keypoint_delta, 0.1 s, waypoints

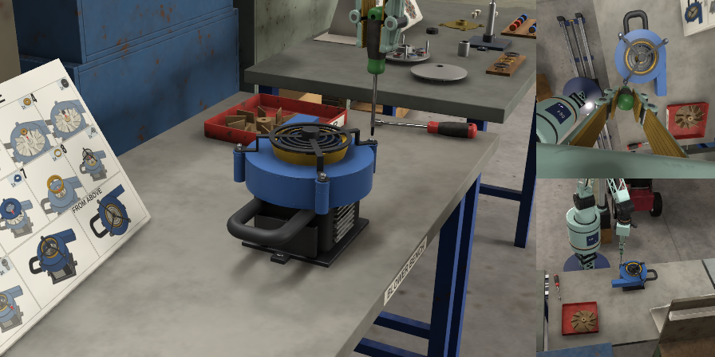R 167 281 1192, 0 100 0, -72 0 69, 30. Base. Camera 603, 0 40 92, 100 0 0

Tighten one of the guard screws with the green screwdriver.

R500502499483500534516500467 B500500500
